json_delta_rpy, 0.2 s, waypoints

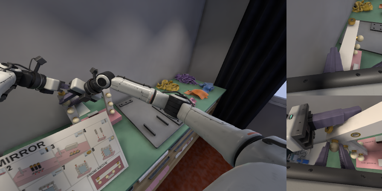R 670 87 271, 48 72 -49, 15 -62 -77, 30. L 765 30 286, 48 -62 -61, -79 -61 0, 0. Base. Head -30 33. Camera 147 -45 566, 73 -42 -55, -50 -87 0

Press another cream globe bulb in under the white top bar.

{"right": {"position": {"x": 9.9, "y": 1.4, "z": 0.1}, "rotation": {"roll": 0.0, "pitch": -0.2, "yaw": -0.3}, "grip": 0.00}, "left": {"position": {"x": -4.2, "y": -3.3, "z": -7.3}, "rotation": {"roll": 0.0, "pitch": 0.7, "yaw": -0.4}}}
